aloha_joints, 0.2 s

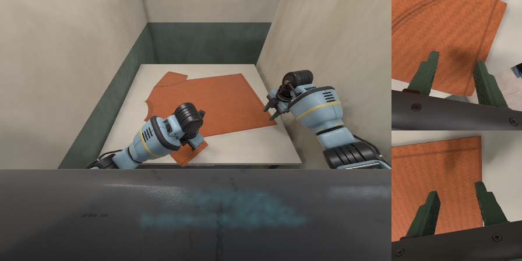R joints 56 34 -30 72 -134 97 -94, 557 -374 210, 11 2 -99, -95 -30 -11, 47. L joints 47 8 -55 105 31 -115 17, 386 28 202, 13 3 -99, -71 -69 -12, 46. Torso joints 511. Base. Head 0 54. Camera 94 0 714, 58 0 -81, 0 -100 0
[0.828, 0.146, -0.966, 1.832, 0.549, -2.010, 0.303, 0.42, 0.974, 0.596, -0.530, 1.251, -2.343, 1.697, -1.646, 0.43, 0.511, 0.000, 0.000, 0.000, -0.001, 0.950]

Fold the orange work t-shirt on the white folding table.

[0.845, 0.139, -1.023, 1.823, 0.624, -2.007, 0.379, 0.42, 0.970, 0.622, -0.521, 1.163, -2.352, 1.683, -1.646, 0.43, 0.512, 0.000, 0.000, 0.000, 0.001, 0.950]
